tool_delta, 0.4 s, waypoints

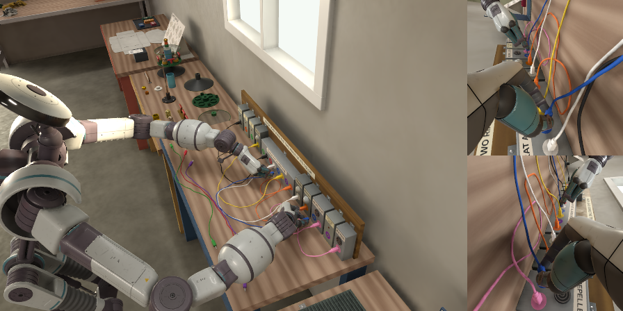R 203 1139 1046, 72 63 29, -35 -3 93, 0, tips 22 43 153, 24 72 154, 9 56 79. L 88 1142 1347, 73 63 27, -36 2 93, 0, tips 22 -45 153, 24 -74 155, 9 -56 79. Base. Camera 1194, -4 61 79, 100 7 0

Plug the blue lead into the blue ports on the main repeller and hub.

R499499504500500500499t501506498i501494498m500500500 L497502504502503501500t502495498i500506498m500501500 B500500500
